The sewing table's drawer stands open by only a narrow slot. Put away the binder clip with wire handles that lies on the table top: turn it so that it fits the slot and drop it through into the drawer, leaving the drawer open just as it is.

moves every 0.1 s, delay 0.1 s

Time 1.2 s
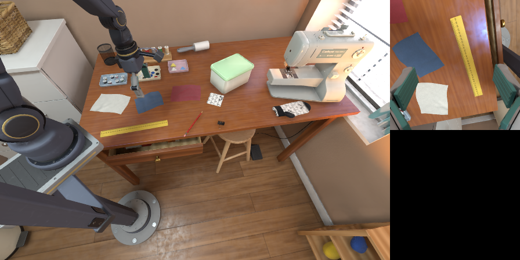C557 R456605369510599498494499400096e426491329

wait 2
Re507500496
Re512501493
Re512501493
Re512501493
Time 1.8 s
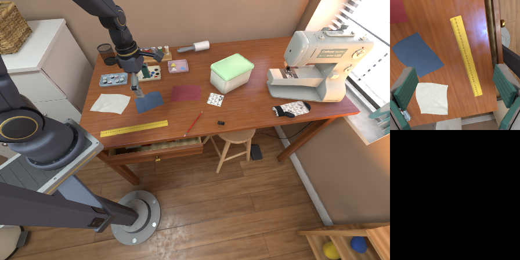C557 R456605369510599498494499400096e429491327

Re512501493
R500500500500500500460e512502493
R502501500500498500500e510502495
R506503499500496499500
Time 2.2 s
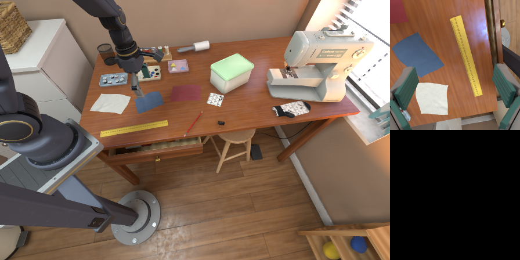C557 R456605369510599498494499400093e434492324

R511505499500492497500
R516507499500488496500
R520508498501485495500
R521509498501484495500
